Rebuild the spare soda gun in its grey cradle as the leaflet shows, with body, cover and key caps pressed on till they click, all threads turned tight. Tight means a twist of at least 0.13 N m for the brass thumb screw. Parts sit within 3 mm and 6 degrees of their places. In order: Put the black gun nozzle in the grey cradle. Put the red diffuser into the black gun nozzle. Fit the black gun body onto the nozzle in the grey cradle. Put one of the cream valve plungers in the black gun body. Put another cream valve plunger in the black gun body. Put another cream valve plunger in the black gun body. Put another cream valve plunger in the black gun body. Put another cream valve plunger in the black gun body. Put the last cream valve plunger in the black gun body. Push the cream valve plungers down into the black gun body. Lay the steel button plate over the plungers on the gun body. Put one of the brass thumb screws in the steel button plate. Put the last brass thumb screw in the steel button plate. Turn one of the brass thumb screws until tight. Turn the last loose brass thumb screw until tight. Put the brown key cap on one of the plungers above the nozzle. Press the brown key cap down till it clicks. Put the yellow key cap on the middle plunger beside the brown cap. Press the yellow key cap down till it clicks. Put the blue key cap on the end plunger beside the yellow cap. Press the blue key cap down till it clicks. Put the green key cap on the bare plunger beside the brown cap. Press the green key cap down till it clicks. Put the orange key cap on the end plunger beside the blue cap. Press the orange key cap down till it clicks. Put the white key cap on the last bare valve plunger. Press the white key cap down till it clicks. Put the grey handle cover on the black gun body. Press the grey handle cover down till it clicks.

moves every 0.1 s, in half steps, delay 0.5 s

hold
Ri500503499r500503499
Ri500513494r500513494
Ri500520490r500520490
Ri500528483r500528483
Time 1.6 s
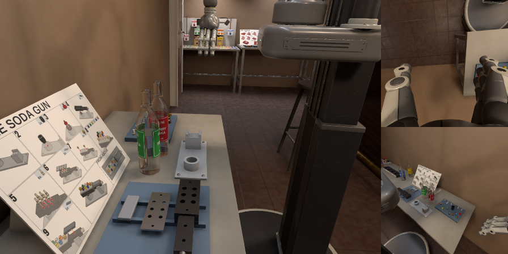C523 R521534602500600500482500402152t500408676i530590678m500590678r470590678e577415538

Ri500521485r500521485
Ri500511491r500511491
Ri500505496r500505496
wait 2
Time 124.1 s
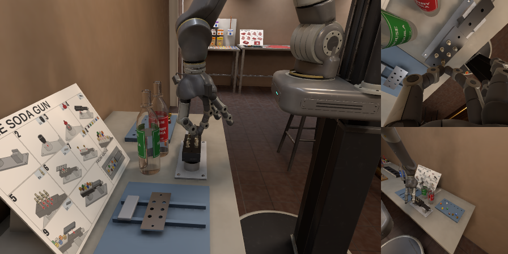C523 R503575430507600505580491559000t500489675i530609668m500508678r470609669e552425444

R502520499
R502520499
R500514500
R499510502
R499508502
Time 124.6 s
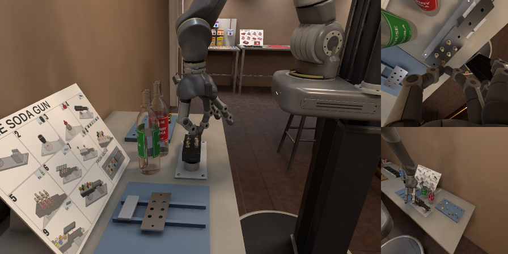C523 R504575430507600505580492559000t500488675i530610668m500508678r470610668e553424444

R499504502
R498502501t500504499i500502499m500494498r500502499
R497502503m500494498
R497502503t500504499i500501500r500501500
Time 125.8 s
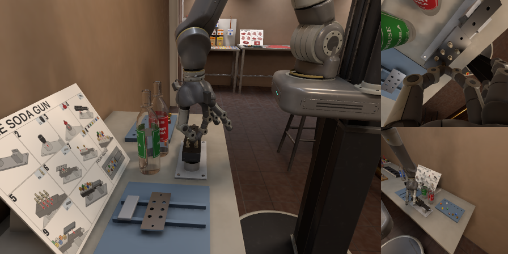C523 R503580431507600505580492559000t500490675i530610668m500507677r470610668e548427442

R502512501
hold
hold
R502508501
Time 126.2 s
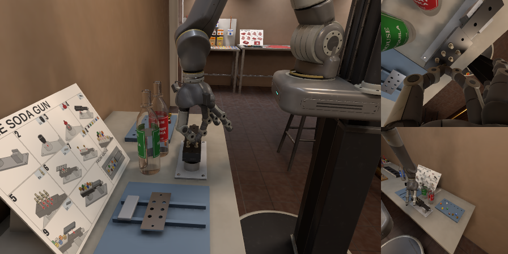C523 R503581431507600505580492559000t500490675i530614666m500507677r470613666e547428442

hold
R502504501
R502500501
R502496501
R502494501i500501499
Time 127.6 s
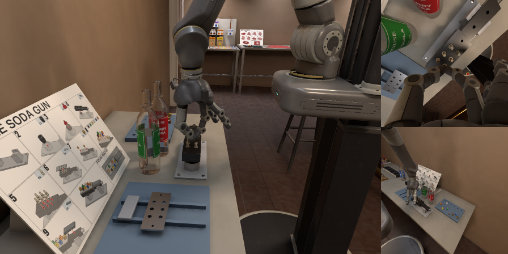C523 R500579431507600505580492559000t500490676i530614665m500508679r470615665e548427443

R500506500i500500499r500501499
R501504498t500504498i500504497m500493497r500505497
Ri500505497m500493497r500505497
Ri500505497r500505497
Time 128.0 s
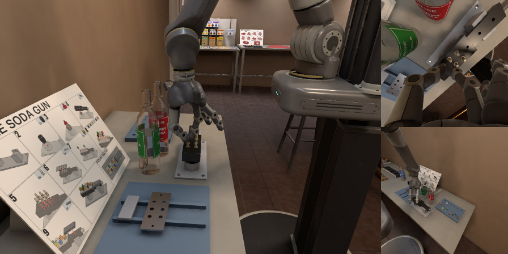C523 R496581432507600505580491559000t500490676i530609669m500508679r470609669e544429442

Ri500504498m500492497r500504497
Ri500503498r500503498
Rt500505499r500502498
Ri500501499r500502499
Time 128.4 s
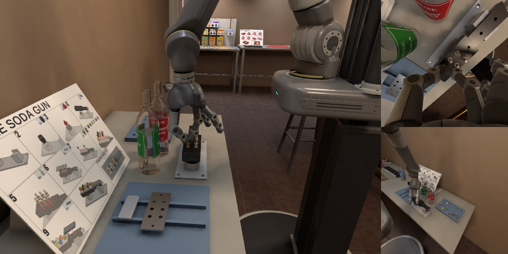C523 R496582432507600505580491559000t500490675i530609668m500507678r470609669e543430442

R502502499
hold
R502498499
R502494501r500501499
R500488500m500491496
R503486503t500504498i500501499m500492497
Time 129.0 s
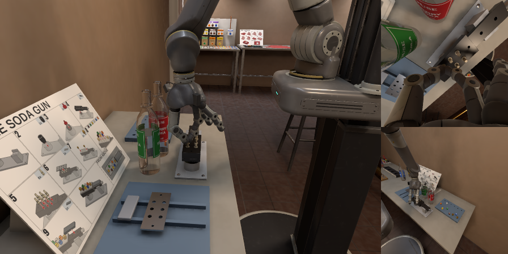C523 R496582431507600505580491559000t500490675i530614665m500507678r470614665e543430442

R518490517t500505498m500491496
R530496533m500490496r500499500e516488523
R529502531t500506497i500499501m500489495r500498501
R521508522t500507497i500498502m500488495r500498502
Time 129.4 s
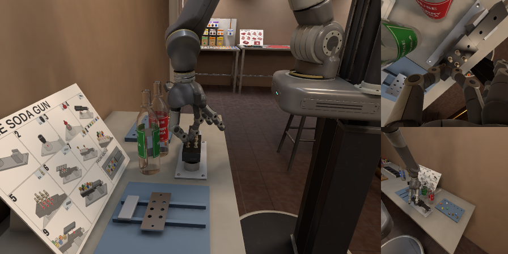C523 R496581431507600505580491559000t500490676i530615665m500508679r470615665e544429442

R510510509i500497502m500487494r500498502
R501510502t500503499i500492505m500493497r500492505
R500510500t500502499i500494504m500495498r500496502
R500508500t500501499i500499501
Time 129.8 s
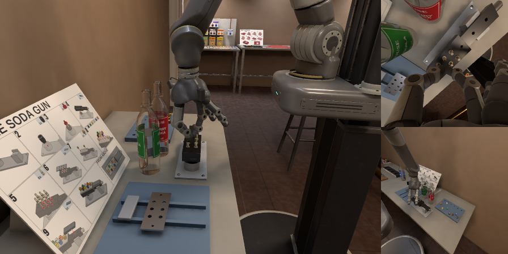C523 R500579435507600505580492559000t500490676i530615664m500508679r470616664e547427445

R502504499t500504498i500504498m500491496r500504498
R503504497t500504498i500505497r500504498
R503502497r500503498
Rt500505498i500502498
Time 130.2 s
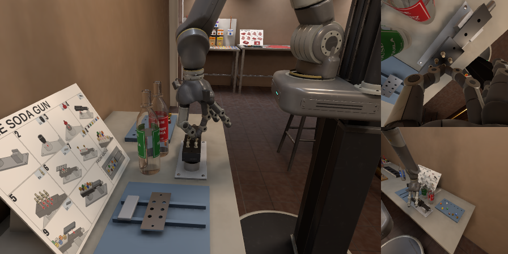C523 R503581438507600505580492559000t500490676i530611667m500508679r470612667e547427446

R502498499r500502499
R502492499
R500488500
R499486504i500499500m500490496r500503498
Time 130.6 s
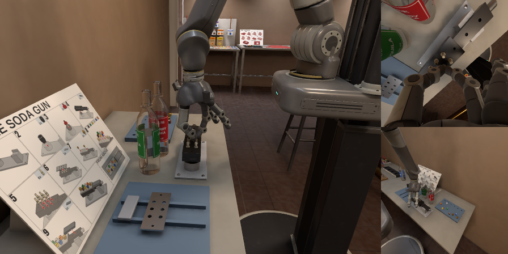C523 R503582438507600505580492559000t500490675i530613667m500508678r470613666e547427445

R501488519t500506498i500498502m500489495r500502498
R504494530t500507497i500497502m500487494r500501499
R502502530t500508497i500497502m500486494
R500506521t500509496i500497502m500485493r500502498
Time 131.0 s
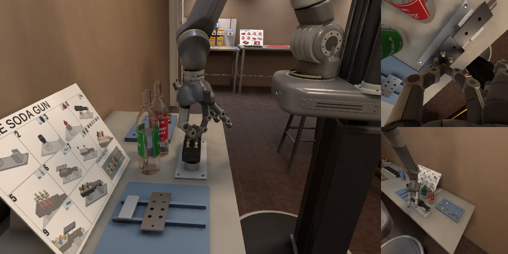C523 R503581437507600505580491559000t500490675i530614665m500507678r470616665e548427445

R499510510t500510496i500498501m500484493r500502499
R499512502t500504499i500492505m500492497r500496503
R500510500t500502499m500495498r500499500
R500508500t500501499i500498502m500496498r500501499
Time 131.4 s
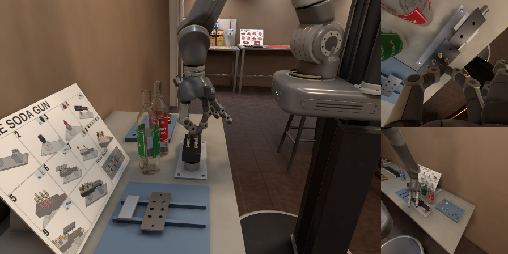C523 R504578441507600505580491559000t500490676i530613666m500508679r470615666e550425447

Rt500503498i500505497m500493496r500505496
R499508502i500507495m500492497r500508494
R499510502i500507495r500508494
R499510502m500492497
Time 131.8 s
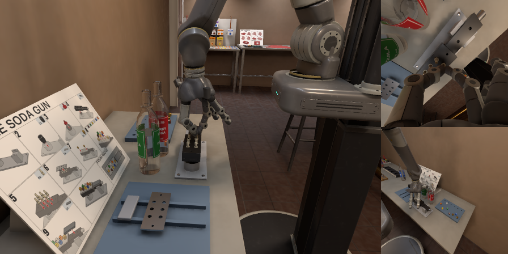C523 R504581444507600505580491559000t500491675i530608669m500507678r470614666e548426448

R500508500t500504499i500504498r500505496
Rm500491497
Ri500501499
hold
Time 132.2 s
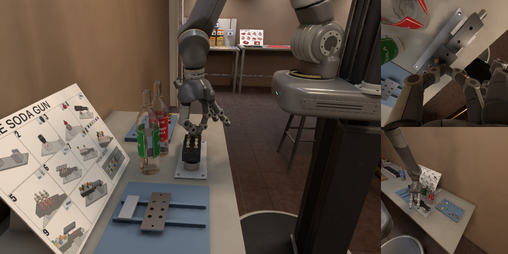C523 R504581444507600505580491559000t500491675i530608670m500507678r470611668e547427448

hold
R500500500
R500492500
R500486500
R498484501m500492496
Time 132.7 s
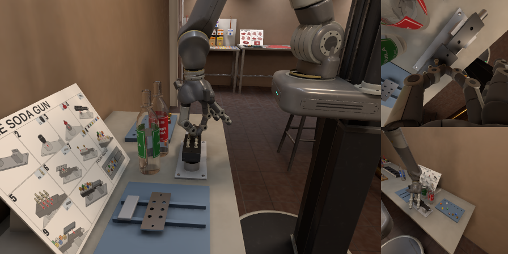C523 R503582444507600505580492559000t500491675i530615665m500507678r470618663e547427448

R485488500m500491496
R469492500t500506498m500490495
R471500500i500499501m500488494r500501499
R481508501t500507497i500498502m500487494r500500499
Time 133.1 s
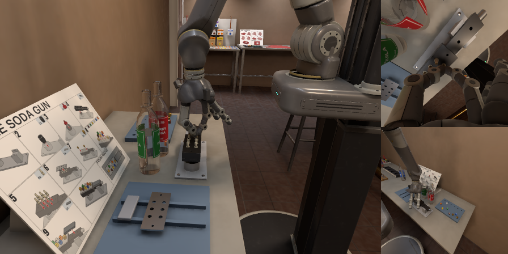C523 R504581444507600505580491559000t500491675i530615665m500507679r470618663e548427448

R492510500t500508497i500497503m500486493r500499500
R496510499t500506498i500492505m500488495r500497502
R500510500t500502499i500494504m500495497
R500508500t500501499i500498501m500495498r500504497
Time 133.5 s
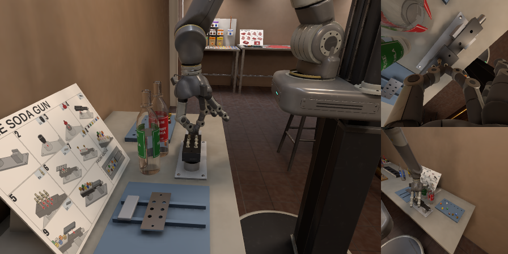C523 R500578444507600505580491559000t500490675i530615665m500508679r470618663e548426448

R499506502t500504498m500491496r500507495
R499508502i500504497r500508494
R499510502i500505497r500507495
R499510502i500505497
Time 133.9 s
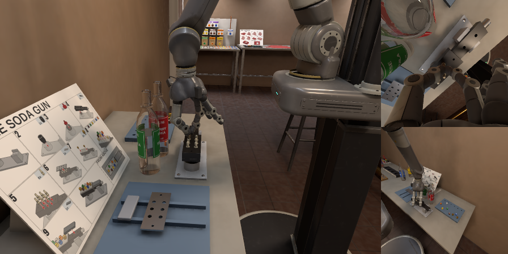C523 R497580444507600505580491559000t500491675i530613667m500508679r470612667e545428448

R499510502t500504499i500503498r500504497
hold
Ri500501499
hold
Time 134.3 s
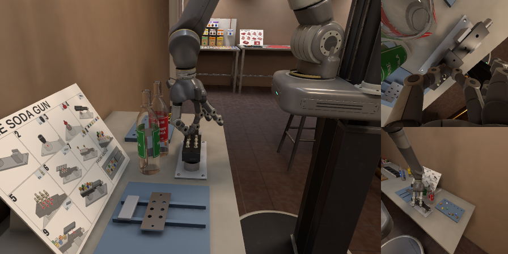C523 R497581444507600505580491559000t500491675i530609669m500508678r470613667e544429448

hold
R502500501
R502492501
R500486500
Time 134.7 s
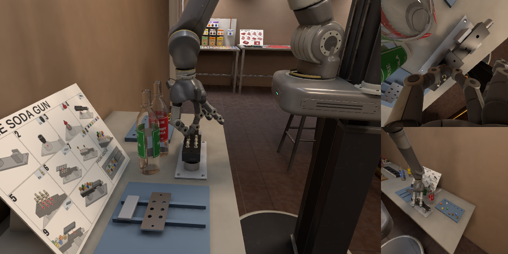C523 R497582444507600505580492559000t500491675i530614666m500507678r470619662e544429448

R501482498t500505498i500499500m500491496
R507480490t500506498i500498501m500489496r500499500
R515480477t500507497i500497502m500488495r500499501
R520480464t500508497i500497502m500486494
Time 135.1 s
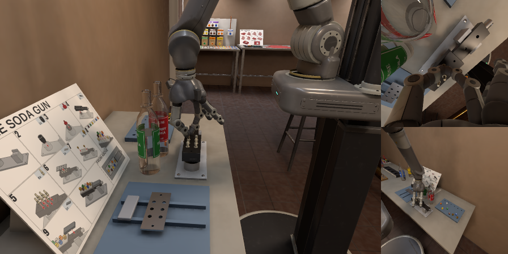C523 R497582444507600505580492559000t500491675i530615665m500507678r470619662e544429448

R524482457m500487494r500501499
R523486461m500486494
R518492472t500506497i500493504m500489495r500497502
R509496484t500501499m500495498
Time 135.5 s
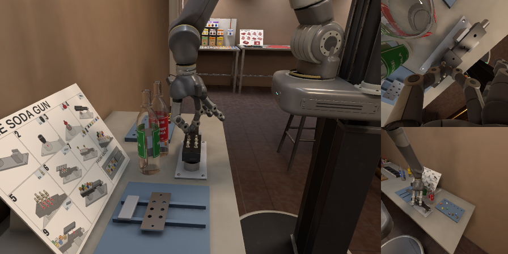C523 R497579444507600505580492559000t500490676i530614665m500508679r470618663e547427448

Ri500499501m500496498r500503498
Ri500504498m500495498r500506495
hold
hold
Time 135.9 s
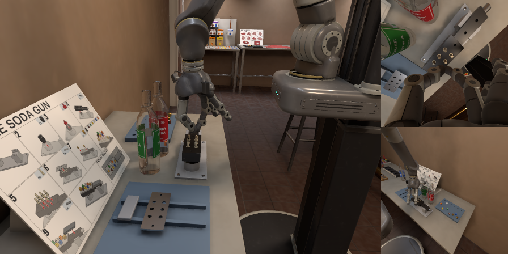C523 R503574435507600505580492559000t500490676i530611667m500508679r470614666e553424445

R497498489t500496501i500502499m500502500r500505496
R494498476500498500500t500467507i500507495m500532506
R490500460500492500500t500441504i500512491m500565503r500512490
R487502449500488500500t500436499i500512490m500569497r500510492e485508487
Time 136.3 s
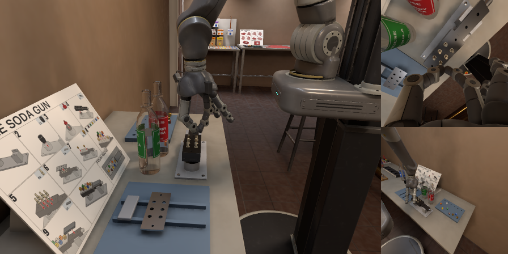C523 R504574433507600505580491559000t500489676i530609669m500508679r470612667e554424445

R487504449499486502500t500450494m500547493
R490506456498482501500t500470493r500504496
R491504458498480501500t500485496m500507498r500505496
R490504460498480501500
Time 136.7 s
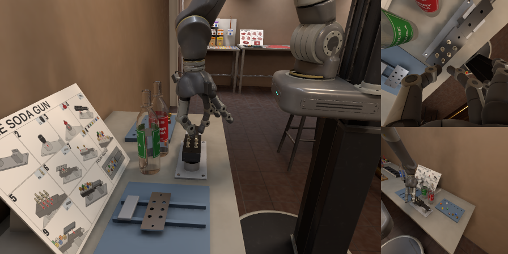C523 R503573429507600505580491560028t500474680i530614665m500525683r470612667e553424444

R488506459498482501500
R488506461498482501500t500501500m500499500r500505496
R487508463499482502500t500501500r500504496
R487508463499480502500
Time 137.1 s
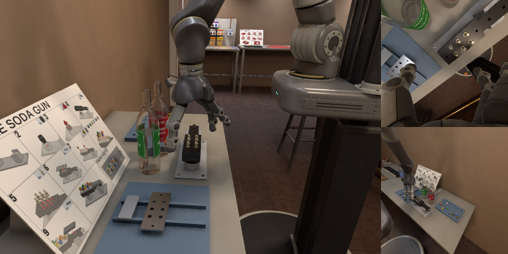C523 R500574419506600506573492568140t500419678i530624657m500582679r470618662e550426440

R486510461498480501500
R485510463498482501500
R485512465498482501500
R485512465498480501500
